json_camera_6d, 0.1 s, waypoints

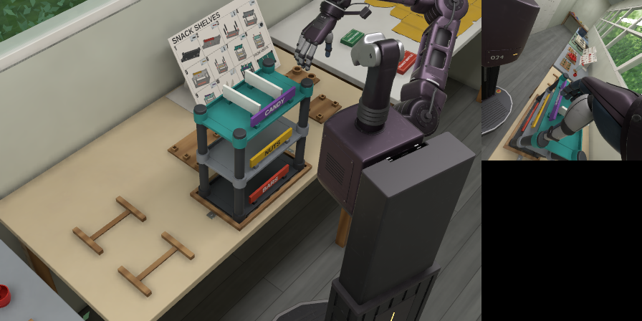R 199 -262 1592, 0 72 70, -74 47 -49, 70, tips 12 -2 105, 18 80 105, 3 80 105, -10 82 102, -23 81 89. Base. Camera 1405, 1 -70 -71
{"arm": {"position": [0.199, -0.262, 1.592], "rotation": [0.677, 0.516, -0.525, -0.736, 0.470, -0.487], "gripper": 0.070, "thumb": [0.012, -0.002, 0.105], "index": [0.018, 0.080, 0.105], "middle": [0.003, 0.080, 0.105], "ring": [-0.010, 0.082, 0.102], "little": [-0.023, 0.081, 0.089]}, "base": [0.000, 0.000, 0.000]}

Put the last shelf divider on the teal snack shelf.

{"done": true}
